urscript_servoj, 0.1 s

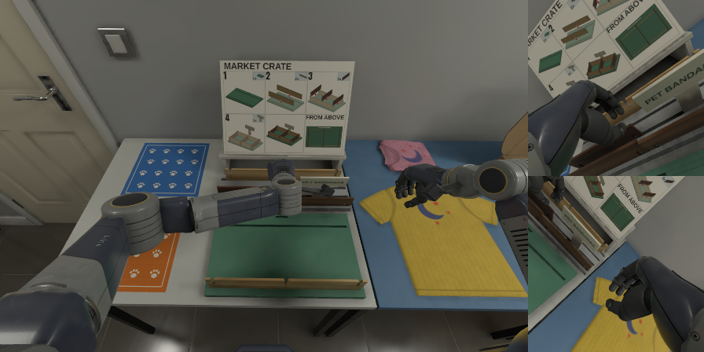R joints 83 53 -74 101 59 -72 -7, 474 -358 207, 0 0 -100, 97 24 0, 13, tips 15 33 124, 21 60 125, 4 61 125, -12 62 122, -28 63 109. L joints 1 58 -89 67 3 -66 87, 600 -66 120, 31 0 -95, -95 1 -31, 13, tips 15 -33 124, 23 -61 125, 7 -61 125, -10 -40 66, -21 -39 59. Torso joints 671. Base. Head 0 50. Camera 111 -2 728, 64 0 -77, 0 -100 0
servoj([1.4526, 0.9275, -1.3000, 1.7671, 1.0326, -1.2638, -0.1287]) # right
rq_move(222) # right
set_thumb([0.015, 0.033, 0.124]) # right
set_index([0.021, 0.060, 0.125]) # right
set_middle([0.004, 0.061, 0.125]) # right
set_ring([-0.012, 0.062, 0.122]) # right
set_little([-0.028, 0.063, 0.109]) # right
servoj([0.0130, 1.0118, -1.5562, 1.1637, 0.0491, -1.1492, 1.5175]) # left
rq_move(221) # left
set_thumb([0.015, -0.033, 0.124]) # left
set_index([0.023, -0.061, 0.125]) # left
set_middle([0.007, -0.061, 0.125]) # left
set_ring([-0.010, -0.040, 0.066]) # left
set_little([-0.021, -0.039, 0.059]) # left
set_torso([0.671])
set_base([0.000, 0.000, 0.0000])
set_head([0.0010, 0.8691])

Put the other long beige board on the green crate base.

servoj([1.4527, 0.9281, -1.2992, 1.7677, 1.0337, -1.2645, -0.1285]) # right
rq_move(221) # right
set_little([-0.027, 0.064, 0.109]) # right
servoj([-0.0596, 1.0447, -1.5267, 0.9580, 0.0451, -1.0046, 1.5298]) # left
rq_move(219) # left
set_index([0.024, -0.060, 0.126]) # left
